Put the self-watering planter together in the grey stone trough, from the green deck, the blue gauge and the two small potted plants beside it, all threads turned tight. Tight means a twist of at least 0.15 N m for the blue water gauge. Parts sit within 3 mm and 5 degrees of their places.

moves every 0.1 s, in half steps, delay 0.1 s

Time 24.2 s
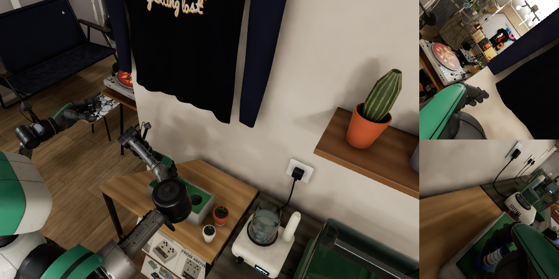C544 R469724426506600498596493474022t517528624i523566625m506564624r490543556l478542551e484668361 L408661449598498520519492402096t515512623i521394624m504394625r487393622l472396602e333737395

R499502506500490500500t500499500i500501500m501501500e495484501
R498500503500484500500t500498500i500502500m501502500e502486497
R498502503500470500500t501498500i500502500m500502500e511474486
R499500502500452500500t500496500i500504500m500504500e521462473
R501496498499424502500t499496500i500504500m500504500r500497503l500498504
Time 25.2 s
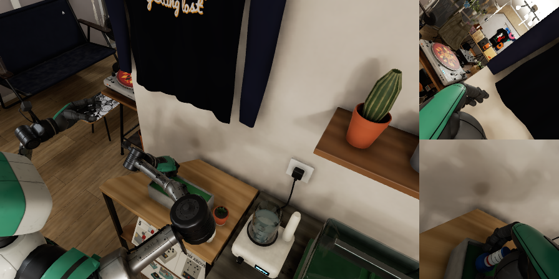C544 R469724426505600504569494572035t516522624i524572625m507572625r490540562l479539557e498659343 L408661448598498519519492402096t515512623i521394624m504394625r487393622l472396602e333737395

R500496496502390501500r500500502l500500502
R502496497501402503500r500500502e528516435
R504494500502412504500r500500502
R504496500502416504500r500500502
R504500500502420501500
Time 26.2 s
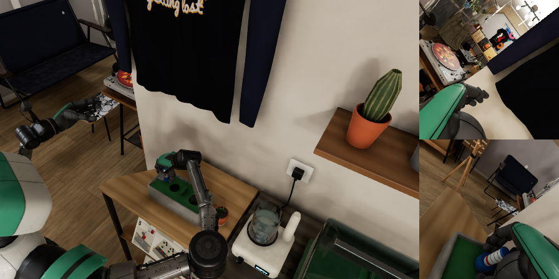C544 R470723426496600505422494563035t516522624i524572625m507572625r490540566l479539560e508675327 L408661448598499520519492402096t515512623i521394624m504394625r487393622l472396602e333737394

R500500500501384503500
R499500502500382500500
R497498501500410500500
R496498500498456499500
R499498497498488499500
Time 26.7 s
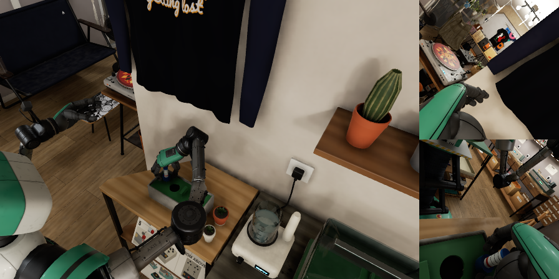C544 R470723426492600500402493479035t516522624i524572625m507572625r490540566l479539560e494680351 L408661449598498520519492402096t515512623i521394624m504394625r487393622l472396602e333737394

hold
hold
hold
hold
R500500500
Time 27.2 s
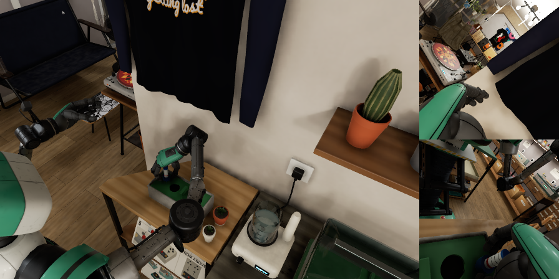C544 R470723425493600499403493478035t516522624i524572625m507572625r490540566l479539560e493680353 L408661448598498520519492402096t515512623i521394624m504394625r487393622l472396602e333737394

R502500501
hold
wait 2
R499500502500502500500t499504500i500496500m500496500
R500500504500504500500
R501500503500508500500t500504500i500496500m500496500
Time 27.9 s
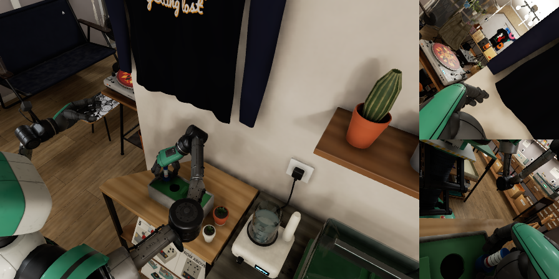C544 R470723426493600499403493479031t515524624i524570625m507570625r490540566l479539560e493680353 L408661448598498520519492402096t515512623i521394624m504394625r487393622l472396602e333737394

R500500500500516500500t500504500i500496500m500496500
R501500498500530500500t500504500i500496500m500496500e529496468
R501500498500548500500t501500500i499500500m499500500
R501500498500578500500t502516495i498494498m499494497r500500498l500500499
R501500498500602500500t504530488i498486495m499486494r500500497l501500497e562494402
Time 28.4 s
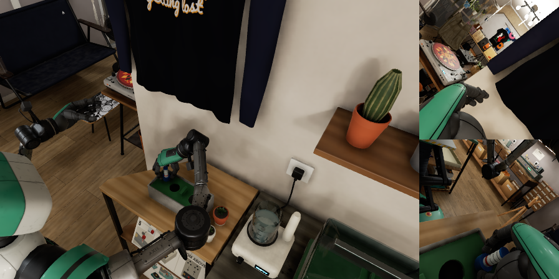C544 R470723426494600501400494506026t515526624i524567625m506567625r490540566l479539560e497679348 L408661448598498519519492402096t515512623i521394624m504394625r487393622l472396602e333737394

R499498497500610500500t505537483i498481493m499483492
R498498496500608500500t505537483i497480493m499482492r500500497l501501497
R497498498502600501500i496479493m500482492r500500497l501500497
R496498500502590501500t505534484i497480493m500483493e513464454
R496498500502584501500t504531487i498482494m500486494r500500497l500500498
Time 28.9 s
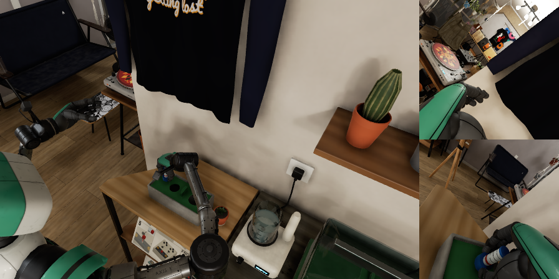C544 R470724426497600505444494583021t514530623i523566625m506565624r490540561l479539555e509676326 L408661448598498519519492402096t515512623i521394624m504394625r487393622l472396602e333737395

R496498500500582500500t504529489i498484495m500487495l500500498
R496498500500584500500t504525491i497486496m500489496r500501497l500500498
R496500502501588498500t504523492i498487496m500490496l500501498
R496500502501598498500t504520494i498488497m500491497
R495500504499610497500t504519494i498490497m501492497r499501498
